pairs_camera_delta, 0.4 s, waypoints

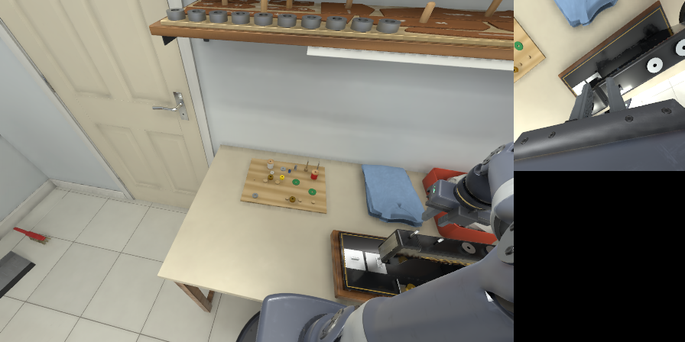R 434 116 520, 10 54 84, 89 33 -32, 24. Base. Camera 766, 0 -67 -74

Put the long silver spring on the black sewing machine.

position x=-44 y=-51 z=+136 rotation rx=-2.2 ry=-3.6 rz=-1.7 | base forward=+0 left=+0 turn_left=+0.0
